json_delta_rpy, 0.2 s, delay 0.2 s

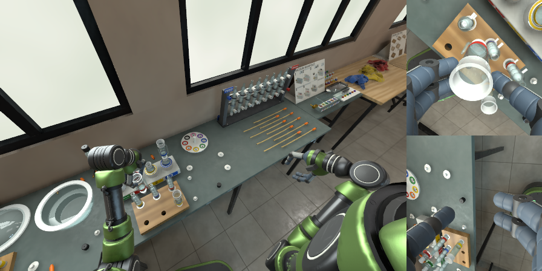R 391 -433 1109, 37 17 -91, -83 -38 -41, 41, tips 0 -29 145, 12 28 147, -12 28 147. L 497 194 1056, -2 9 -100, 85 -52 -7, 31, tips 0 24 144, 12 -24 146, -12 -26 146. Base. Camera 111 -16 1691, 66 -12 -74, -18 -98 0

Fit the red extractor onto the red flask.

{"right": {"position": {"x": -0.2, "y": 0.3, "z": 0.2}}, "left": {"position": {"x": 42.3, "y": 24.9, "z": 7.9}, "rotation": {"roll": -0.4, "pitch": 1.4, "yaw": -2.0}, "grip": 0.13}}
